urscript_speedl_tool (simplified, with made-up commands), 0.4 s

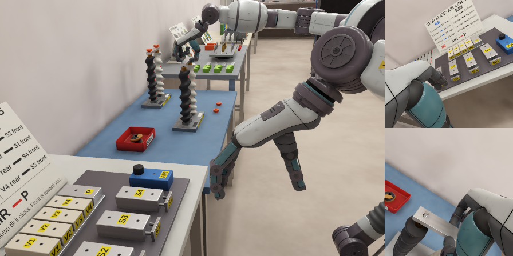R -40 351 1593, 1 100 0, -97 1 22, 11, tips 24 35 133, 26 78 135, 9 55 79. L 108 335 505, 0 100 0, 100 0 0, 119, tips 22 14 152, 30 -130 154, 6 -130 154. Base. Camera 664, -1 40 92, 100 4 0

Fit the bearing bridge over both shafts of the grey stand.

right: speedl(in_tool([-0.001, 0.000, 0.015, 0.00, 0.00, 0.00]), a=5)
right: rq_move(255)
right: set_thumb([0.000, 0.000, 0.000])
right: set_index([0.000, 0.000, 0.000])
right: set_middle([0.000, 0.000, 0.000])
left: speedl(in_tool([0.000, 0.000, 0.000, 0.00, 0.00, 0.00]), a=5)
left: rq_move(0)
left: set_thumb([0.000, 0.000, 0.000])
left: set_index([0.000, 0.000, 0.000])
left: set_middle([0.000, 0.000, 0.000])
set_base([0.000, 0.000, 0.000])
